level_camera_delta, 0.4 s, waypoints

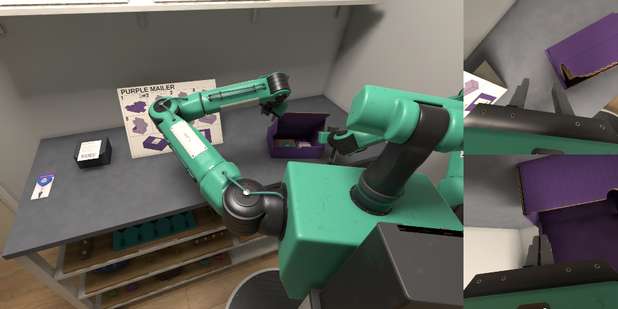R 432 630 847, -2 48 88, -100 0 -2, 2. L 173 531 832, 3 85 52, 80 29 -53, 42. Base. Camera 747, 3 67 74, 100 -4 0

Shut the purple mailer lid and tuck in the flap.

R500502501499500500498 L513474524480533516513 B500500500
